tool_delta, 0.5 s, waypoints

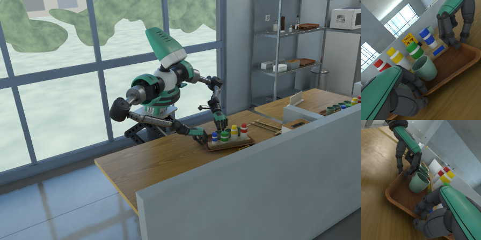R 85 894 1749, 35 93 10, 90 -36 24, 3, tips 15 37 124, 25 55 125, 6 55 125, -10 43 56, -22 42 51. L 205 896 1873, 8 95 -30, -23 31 92, 3, tips 15 -41 124, 24 -59 125, 6 -58 125, -11 -43 56, -22 -42 51. Base. Camera 913, -2 39 92, 100 6 0

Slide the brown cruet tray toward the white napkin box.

R454558523501502494497t502522490i498491496m500492496r500500500l500500500 L440464512500498493497t502480491i498511496m499510495r500500500l501501500 B500500500
